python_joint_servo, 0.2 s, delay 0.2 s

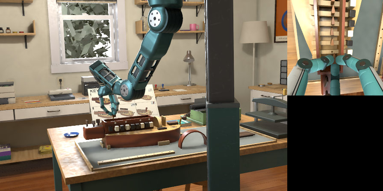R joints 38 31 87 -36 -97 -144, 410 -369 181, -22 4 -97, -1 100 5, 4, tips 0 -11 151, 9 5 151, -8 5 151. Torso joints 727. Base. Camera -16 1230 503, 16 -98 -14, -99 -16 -3
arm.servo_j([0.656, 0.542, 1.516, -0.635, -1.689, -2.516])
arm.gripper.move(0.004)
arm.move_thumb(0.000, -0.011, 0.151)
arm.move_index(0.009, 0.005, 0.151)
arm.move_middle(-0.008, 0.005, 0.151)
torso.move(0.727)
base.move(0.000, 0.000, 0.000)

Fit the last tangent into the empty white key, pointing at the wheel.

arm.servo_j([0.665, 0.555, 1.403, -0.620, -1.644, -2.486])
arm.gripper.move(0.000)
arm.move_thumb(0.000, -0.003, 0.147)
arm.move_index(-0.002, -0.002, 0.144)
arm.move_middle(0.002, -0.002, 0.145)
